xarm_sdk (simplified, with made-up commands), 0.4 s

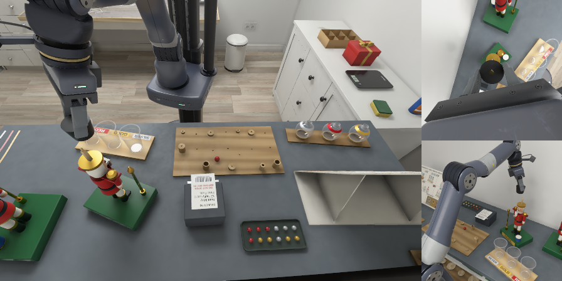R 647 71 372, 28 -20 -94, -58 -81 0, 49. Base. Camera 839 378 667, -59 -13 -79, -25 97 3
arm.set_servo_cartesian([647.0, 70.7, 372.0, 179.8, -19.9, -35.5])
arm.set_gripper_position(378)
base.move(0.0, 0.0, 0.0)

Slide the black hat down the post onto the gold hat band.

arm.set_servo_cartesian([659.0, 63.3, 365.9, 179.7, -20.3, -36.5])
arm.set_gripper_position(305)
